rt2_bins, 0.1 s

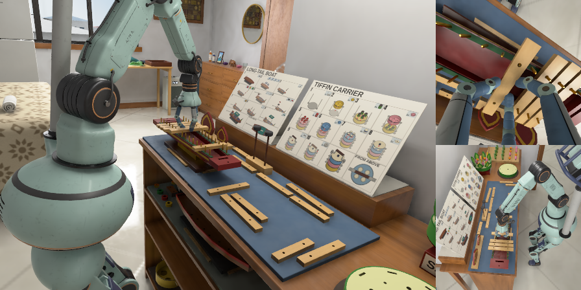R 389 240 130, 2 0 -100, 1 100 0, 28, tips 0 -24 147, 18 11 148, -18 12 147. Base. Camera -144 -860 501, 49 80 -34, 86 -50 7

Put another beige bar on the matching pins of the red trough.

0 128 128 127 128 128 128 231 128 128 128 128 128 128 128 128 128 128 128 128
